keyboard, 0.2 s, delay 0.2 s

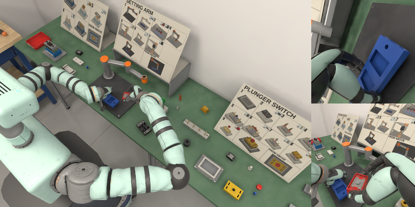R -138 857 585, -71 70 11, 16 0 99, 20, tips 14 16 104, 13 61 105, 5 38 53. L -286 1045 709, -28 93 22, -63 0 -78, 49, tips 13 -7 105, 17 -68 105, 3 -69 106. Base. Camera 1089, 0 85 53, 100 0 0

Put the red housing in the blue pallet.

R> x15 L> d1 f3 s1 x15
